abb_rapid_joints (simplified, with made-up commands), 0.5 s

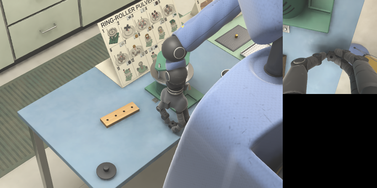R joints 87 39 -124 120 -59 -19 -29, 551 -198 27, 0 0 -100, -96 -27 0, 23, tips 0 -22 176, 15 23 178, -15 22 178. Torso joints 821. Base. Camera -312 582 1360, 57 -41 -71, -58 -82 1
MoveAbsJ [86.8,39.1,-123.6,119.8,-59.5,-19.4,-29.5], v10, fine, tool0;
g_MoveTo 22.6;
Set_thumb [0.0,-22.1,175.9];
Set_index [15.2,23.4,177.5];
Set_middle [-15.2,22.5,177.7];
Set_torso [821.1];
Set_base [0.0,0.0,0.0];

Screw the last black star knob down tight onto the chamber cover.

MoveAbsJ [87.5,39.3,-123.4,120.4,-60.0,-18.9,-29.1], v20, fine, tool0;
g_MoveTo 7.7;
Set_thumb [0.0,-11.8,172.1];
Set_index [15.2,14.6,174.7];
Set_middle [-15.2,14.1,174.8];
